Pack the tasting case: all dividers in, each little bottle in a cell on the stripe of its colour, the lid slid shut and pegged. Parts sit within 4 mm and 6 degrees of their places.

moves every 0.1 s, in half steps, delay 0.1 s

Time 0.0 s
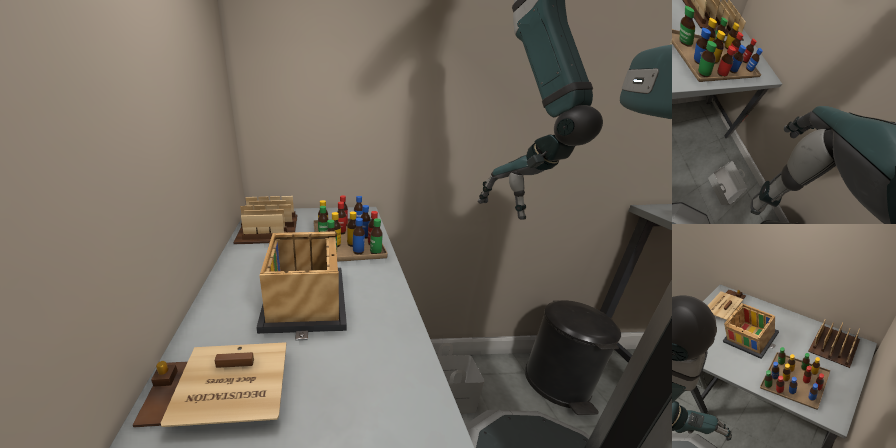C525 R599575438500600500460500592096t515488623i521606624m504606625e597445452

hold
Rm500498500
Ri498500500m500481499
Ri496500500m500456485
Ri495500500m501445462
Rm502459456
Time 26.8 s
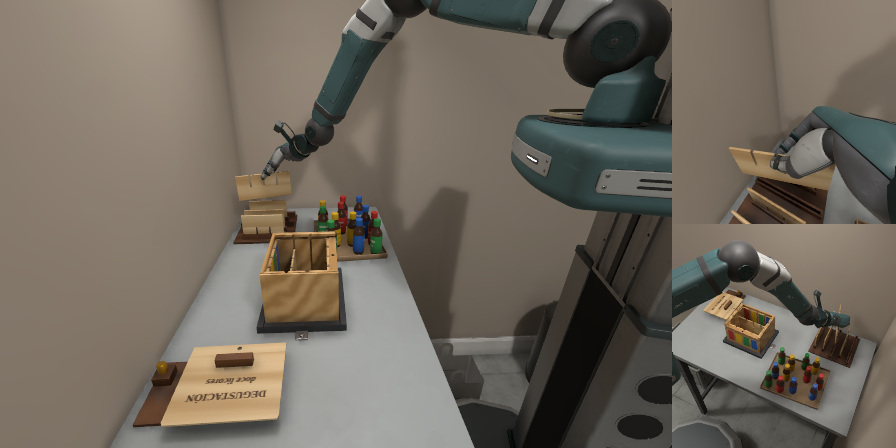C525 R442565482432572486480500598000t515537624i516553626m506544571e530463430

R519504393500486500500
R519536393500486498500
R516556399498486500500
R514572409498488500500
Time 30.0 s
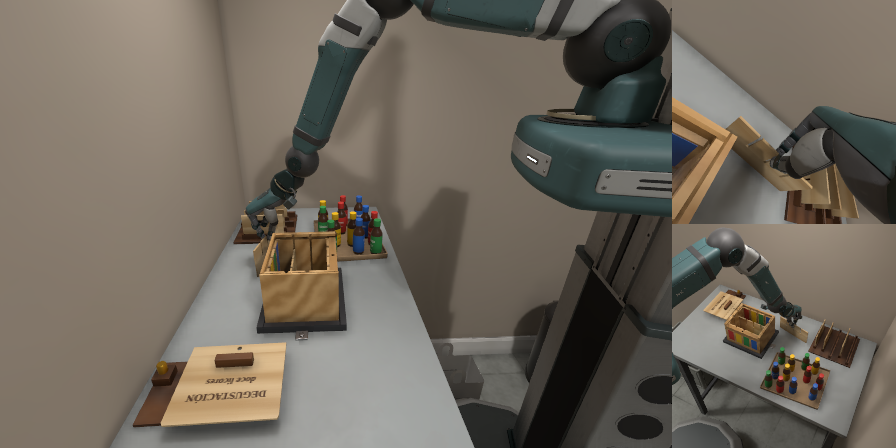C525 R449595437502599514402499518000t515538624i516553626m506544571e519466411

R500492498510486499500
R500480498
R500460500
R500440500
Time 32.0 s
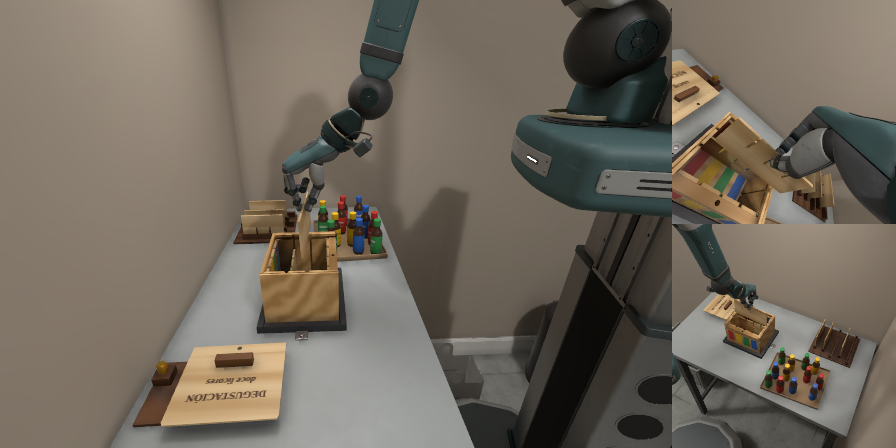C525 R480559398495599510400494504000t515538624i516553626m506544571e542425391

R504502492498500500500
R502502496
hold
hold
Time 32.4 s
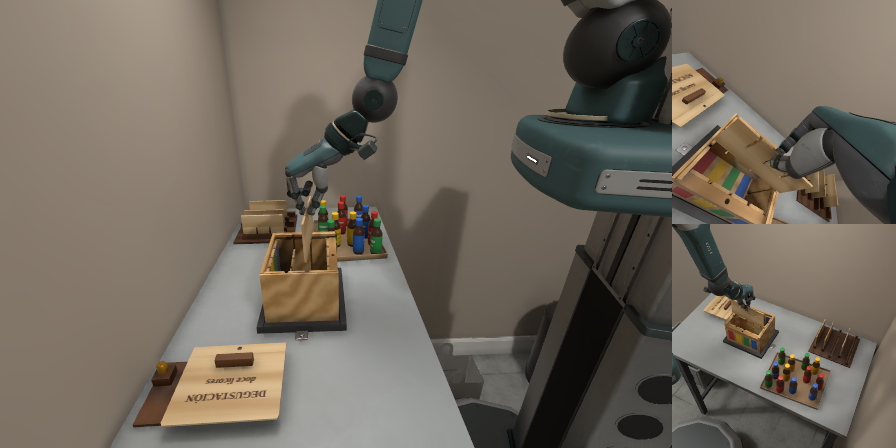C525 R481559396495599509400494504000t515538624i516553626m506544571e542425390

hold
hold
hold
R500510500504496504500
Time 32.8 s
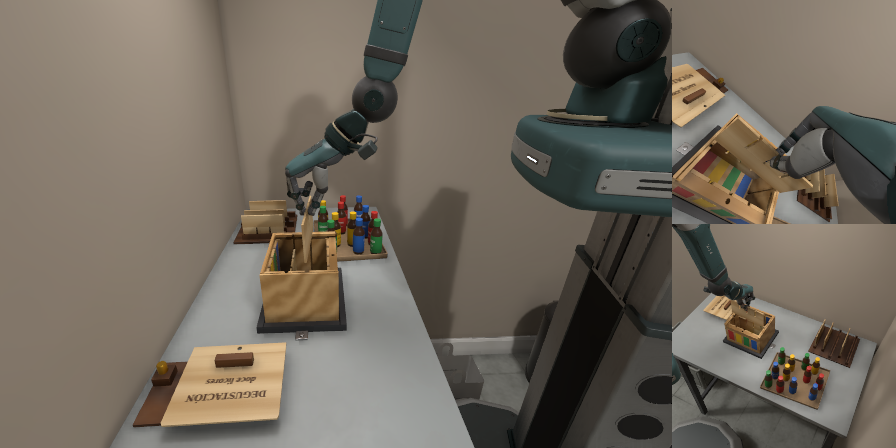C525 R481559396495599509400495504000t515538624i516553626m506544571e542425390

R500518502508492506500
R500526502508492504500
R500524500
R500516496502498502500
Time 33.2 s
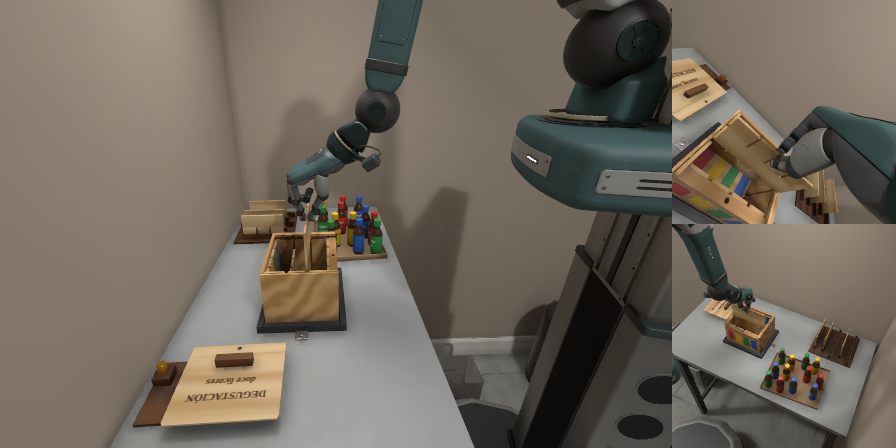C525 R481564397492599513400492500000t515538624i516553626m506544571e539428390

R500506492500498502500
R502508496
R502514500
R500518502
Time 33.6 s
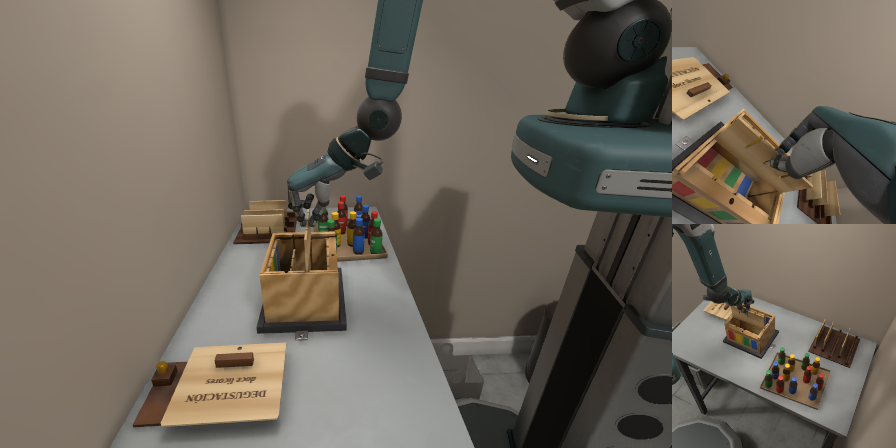C525 R482566396491599513400491499000t515538624i516553626m506544571e536430390

R500518500
R500510500
hold
hold
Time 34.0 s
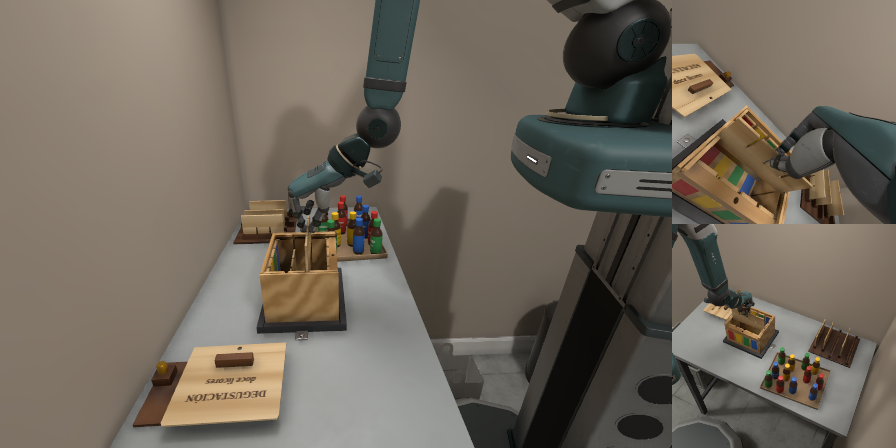C525 R481569396491599513400491499000t515538624i516553626m506544571e534433391

R500516502
R500532502
R500550502500500500500
R500562502
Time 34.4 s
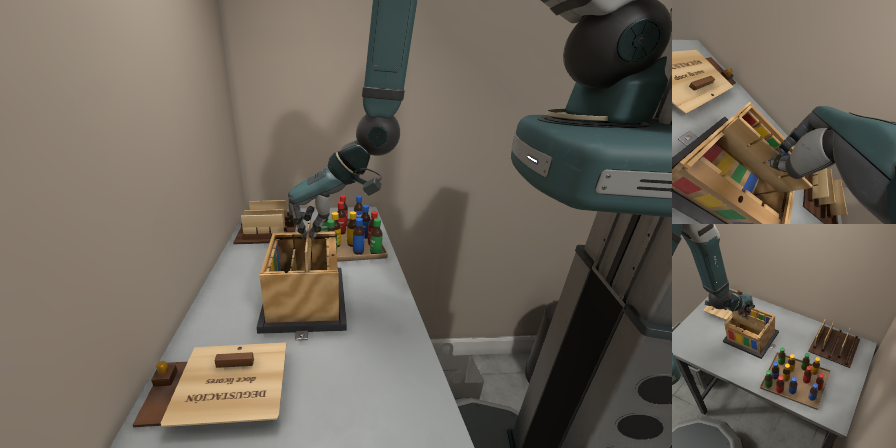C525 R481572396491599513400491499000t515538624i516553626m506544571e531436391

R500570502
R500568502
R500550500
R502530500t500501499
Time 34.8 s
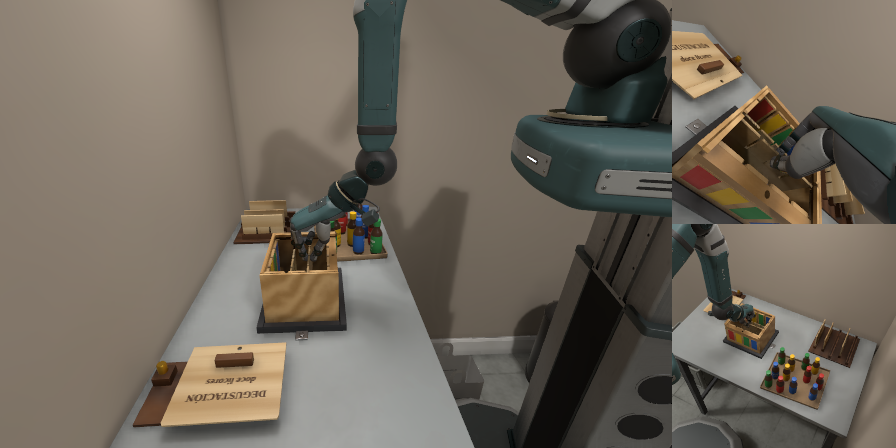C525 R481586396491599513400491499000t515538624i516553626m506544571e522448393

R502516500t500501500i500499500
R500512500t500499500i500501500
Rt500497500i500503500
Rt500495500i499508500
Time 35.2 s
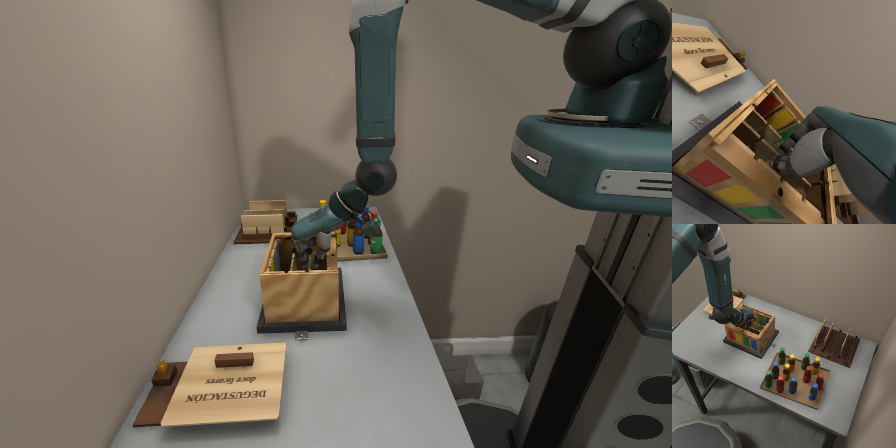C525 R481591396491599513400491499000t515537624i516554626m506544571e520453393

Rt500493500i498513499m500500502
Rt500497500i498513499m500500503
Ri500505498
Ri500500499
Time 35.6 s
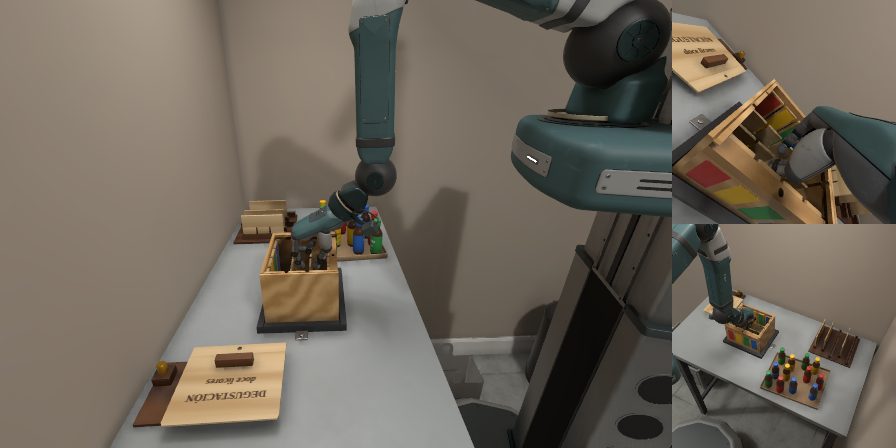C525 R481591396491599513400491499007t515532624i515563625m506544573e520453393

R502494500i500498500m500500501
R502468500
R502440496
R509440477498496494500
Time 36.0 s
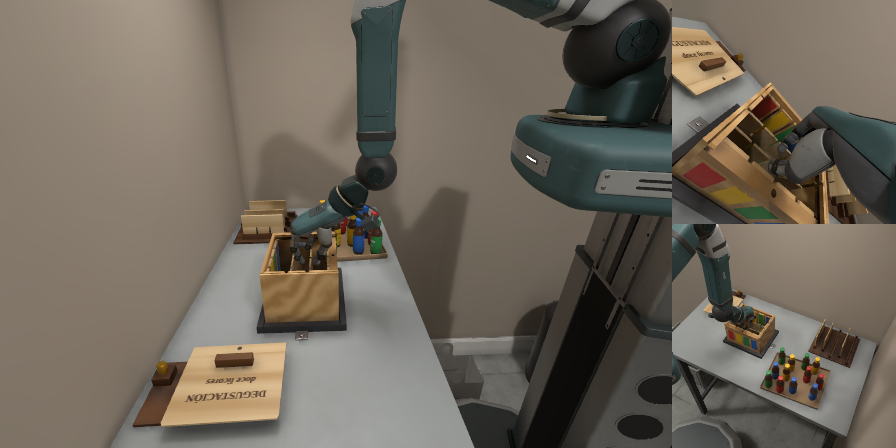C525 R481587396491599513400491499006t515532624i515562625m506544574e521451393

R519456451495492488500
R527460427495488482500
R531456412493484480500
R536450404495482478500
